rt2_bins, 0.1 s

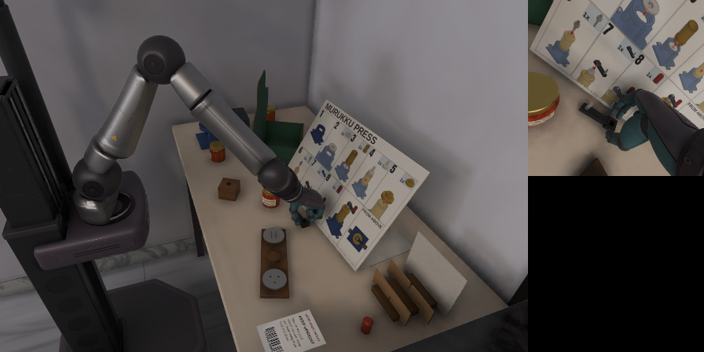R 575 -149 24, 1 0 -100, 99 14 1, 30, tips 15 24 124, 24 69 125, 6 68 125, -10 40 66, -21 39 59. Base. Camera 213 -826 731, 27 76 -59, 94 -33 1

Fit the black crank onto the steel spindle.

0 128 128 128 128 128 128 174 128 128 128 128 128 128 128 128 128 128 128 128 128 128 128 128 128 128
